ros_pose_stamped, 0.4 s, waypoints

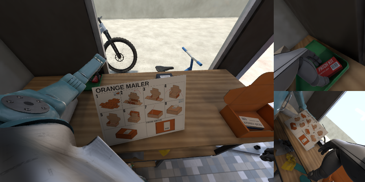R 396 -241 202, 12 27 -96, 40 87 30, 73, tips 15 3 124, 21 91 125, 4 91 126. L 433 711 28, 13 8 -99, 54 -84 0, 53, tips 15 -13 124, 21 -80 125, 4 -80 125. Base. Head 38 46. Camera 135 49 555, 55 43 -72, 61 -79 0
right_pose: {position: {x: 0.3963, y: -0.2407, z: 0.2018}, orientation: {x: 0.214, y: 0.965, z: 0.146, w: 0.031}}
right_gripper: {position: 0.0735}
right_thumb: {thumb_x: 0.0151, thumb_y: 0.0025, thumb_z: 0.1244}
right_index: {index_x: 0.0213, index_y: 0.0913, index_z: 0.1249}
right_middle: {middle_x: 0.0042, middle_y: 0.0908, middle_z: 0.1258}
left_pose: {position: {x: 0.4329, y: 0.7114, z: 0.0278}, orientation: {x: -0.956, y: -0.283, z: -0.074, w: 0.020}}
left_gripper: {position: 0.0525}
left_thumb: {thumb_x: 0.0153, thumb_y: -0.0129, thumb_z: 0.1245}
left_index: {index_x: 0.0212, index_y: -0.0804, index_z: 0.1254}
left_middle: {middle_x: 0.0041, middle_y: -0.0804, middle_z: 0.1255}
base: {forward: 0.0000, left: 0.0000, turn_left: 0.000}
head: {pan: 0.661, tilt: 0.805}

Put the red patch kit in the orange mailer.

right_pose: {position: {x: 0.3961, y: -0.2409, z: 0.2019}, orientation: {x: 0.214, y: 0.965, z: 0.146, w: 0.031}}
right_gripper: {position: 0.0729}
right_thumb: {thumb_x: 0.0152, thumb_y: 0.0025, thumb_z: 0.1244}
right_index: {index_x: 0.0209, index_y: 0.0906, index_z: 0.1251}
right_middle: {middle_x: 0.0042, middle_y: 0.0909, middle_z: 0.1258}
left_pose: {position: {x: 0.4331, y: 0.7113, z: 0.0195}, orientation: {x: -0.956, y: -0.284, z: -0.074, w: 0.020}}
left_gripper: {position: 0.0526}
left_thumb: {thumb_x: 0.0152, thumb_y: -0.0136, thumb_z: 0.1245}
left_middle: {middle_x: 0.0041, middle_y: -0.0802, middle_z: 0.1255}
base: {forward: 0.0001, left: 0.0000, turn_left: 0.000}
head: {pan: 0.658, tilt: 0.805}
